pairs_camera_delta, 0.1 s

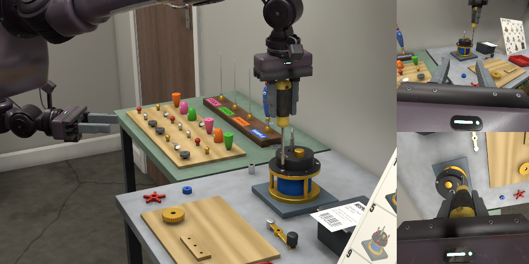R 175 -46 1377, 4 93 36, -97 13 -23, 33. L -207 -19 1541, 98 3 -20, -20 37 -91, 49. Base. Camera 693, -4 -93 -36

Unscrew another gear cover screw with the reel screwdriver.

R: position x=-1 y=+4 z=+1 rotation rx=-0.6 ry=-27.6 rz=-10.5 grip=-33 | L: position x=+1 y=+0 z=+0 rotation rx=-0.1 ry=+0.0 rz=+0.0 | base forward=+0 left=+0 turn_left=+0.0
